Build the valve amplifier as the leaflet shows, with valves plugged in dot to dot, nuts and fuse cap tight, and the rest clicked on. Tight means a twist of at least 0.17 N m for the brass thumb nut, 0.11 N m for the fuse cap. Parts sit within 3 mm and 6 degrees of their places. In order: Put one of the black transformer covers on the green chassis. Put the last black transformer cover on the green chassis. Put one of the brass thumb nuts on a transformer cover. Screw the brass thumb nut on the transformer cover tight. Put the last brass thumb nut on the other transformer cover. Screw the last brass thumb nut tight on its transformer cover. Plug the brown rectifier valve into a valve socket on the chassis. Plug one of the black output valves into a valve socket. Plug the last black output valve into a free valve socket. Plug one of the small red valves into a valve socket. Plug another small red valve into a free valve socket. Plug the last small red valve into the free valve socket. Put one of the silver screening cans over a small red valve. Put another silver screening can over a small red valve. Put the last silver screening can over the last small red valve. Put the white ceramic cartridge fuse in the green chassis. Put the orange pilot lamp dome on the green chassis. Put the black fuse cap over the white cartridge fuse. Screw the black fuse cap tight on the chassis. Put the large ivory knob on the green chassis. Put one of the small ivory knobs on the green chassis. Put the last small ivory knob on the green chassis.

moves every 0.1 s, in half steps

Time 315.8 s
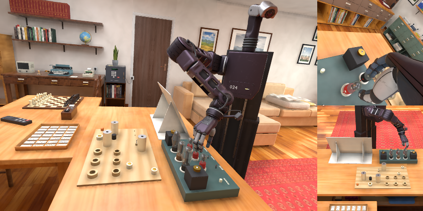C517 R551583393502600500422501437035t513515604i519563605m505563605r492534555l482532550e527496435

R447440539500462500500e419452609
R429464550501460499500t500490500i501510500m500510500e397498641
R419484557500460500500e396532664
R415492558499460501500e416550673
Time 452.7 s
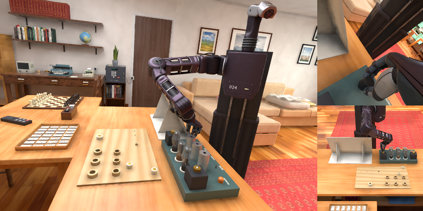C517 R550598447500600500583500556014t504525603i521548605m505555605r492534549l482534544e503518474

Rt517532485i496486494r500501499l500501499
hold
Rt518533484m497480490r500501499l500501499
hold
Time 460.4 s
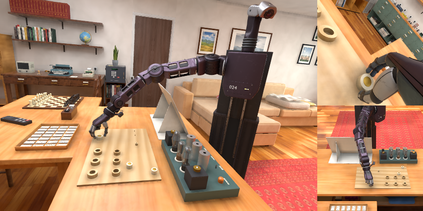C517 R432611451500600500415500448037t512514604i520564605m506564605r492534555l482533550e503527490

R520498501t500504500i500496500m500495500
R520494501500500503500t500504500i500496500m500495500
R520490501t500504500i500496500m500495500
Rt500504500i500496500m500495500
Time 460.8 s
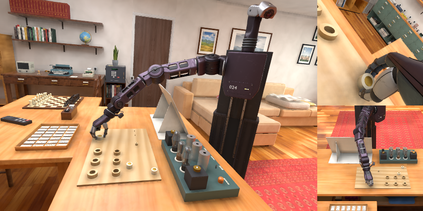C517 R432612451500600500415500448030t512517604i520560605m506559605r492534555l482533550e503528490

Rt500499500i500498500m499500500
Rt501505499i499499500m499498499
Rt501512497i499497499m500496498r500500498l501500498
Rt501516497i499495499m500493498
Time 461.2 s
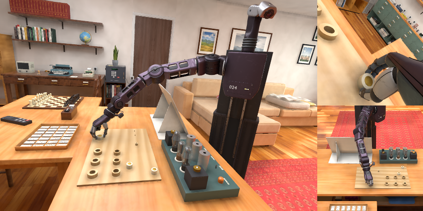C517 R432611451500600500415500448027t513519604i520559605m505559605r492534554l482533549e503528490

Rt501514497i499494499m500493498r500500498
Rt500514497i499492499m500492498r499500498l500500498
Ri499492498m500491497r499500498
Rr500500498l500500498
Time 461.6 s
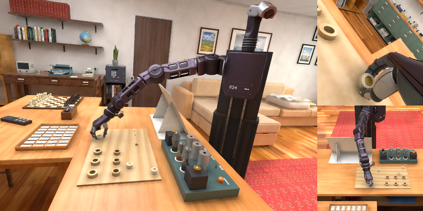C517 R432611451500600500415500448026t513519604i520558605m505558605r491534551l482533546e503528490

Rr500500498l500500498
R521488499
Ri499494499m500492498r500500498l500501498
R521486499
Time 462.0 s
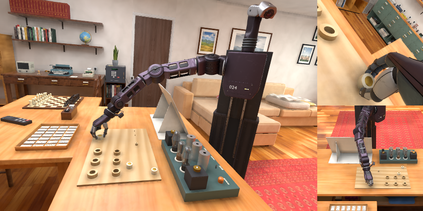C517 R432611451500600500415500448026t513519604i520559605m505558605r492534549l482534544e503527490

hold
R520490501r500501499l500501499
hold
R520486501
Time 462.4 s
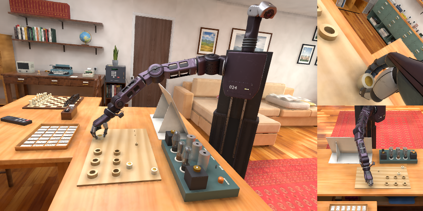C517 R432611451500600500415500448026t513519604i520559605m506558606r492535548l482535543e503527490

R521478499
R518468499r500501499
R520460498
R520450501
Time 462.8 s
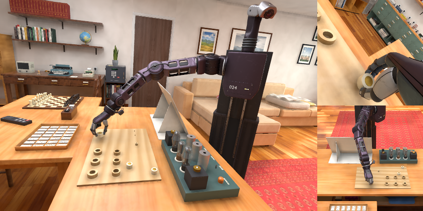C517 R432606451500600500415500448026t513519604i520559605m506558606r492536547l482535543e502523492

R521438502500498500500
R521420499501488501500e498478532
R523404498501474501500
R533398491501466501500
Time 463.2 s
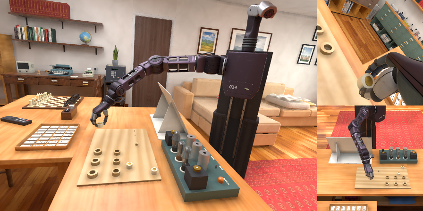C517 R433591451499600500421499438026t513519604i520559605m506558606r492536547l482535543e502516501

R552408473500460500500
R572432454500460500500
R588460442500458500500
R598480438500458500500
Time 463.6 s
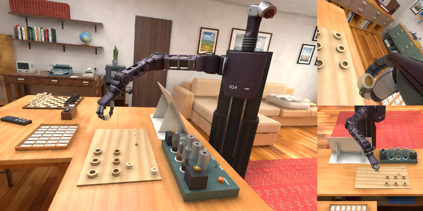C517 R445579441498600500442499419026t513519604i520559605m506558606r492536547l482535543e503512509

R604490438501458499500
R605492439501460499500
R605494442501460499500
R606494446499460499500e491498470
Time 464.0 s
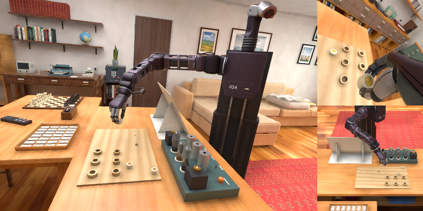C517 R464577429498600500466499406026t513519604i520559605m506558606r492536547l482535543e503511509

R608496451500458497500e492496469
R609494455501458499500e492496469
R612494458501458499500
R613492462500460500500
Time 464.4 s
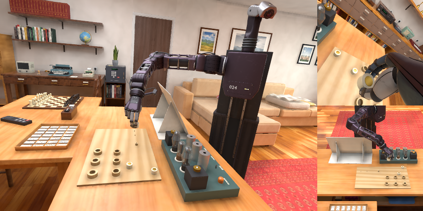C517 R484576420498600499495499400026t513519604i520559605m506558606r492536547l482535543e502510506

R611494466499460499500
R613494471500460500500
R614494472501460499500
R614494478501460499500t499514497m499492497e494496459
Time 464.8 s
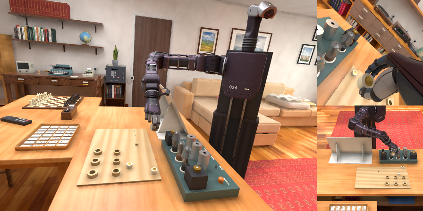C517 R505575413499600499522499403026t512519604i520559605m506558606r492536547l482535543e502510501

R616494484501458499500e494496459
R618494488500458500500e497498459
R618494491500458500500e497500456
R616494495499460499500e497500456
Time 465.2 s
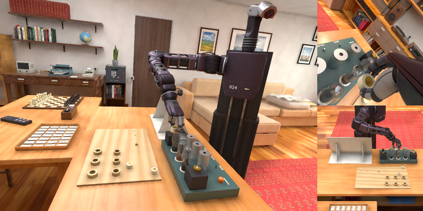C517 R527573411499600498549499413026t511519604i520558605m505558605r492536547l482535543e501509494

R617494499501460499500e501498452
R617496502500460500500e501500449
R616496506500460500500e504500446
R613506509500460500500
